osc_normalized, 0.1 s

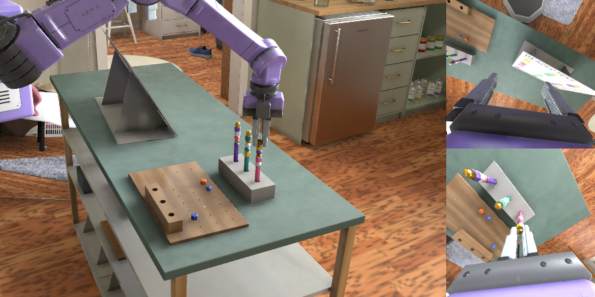R 612 -418 166, 0 0 -100, 75 -66 0, 12. L 562 43 402, 0 0 -100, 0 100 0, 94. Base. Camera -214 -1241 721, 58 68 -45, 77 -64 4

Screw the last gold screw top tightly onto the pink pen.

[-0.004, 0.004, -0.001, -0.004, 0.001, -0.301, 0.83, 0.000, 0.000, 0.000, 0.000, 0.000, 0.000, -1.00, 0.000, 0.000, 0.000]
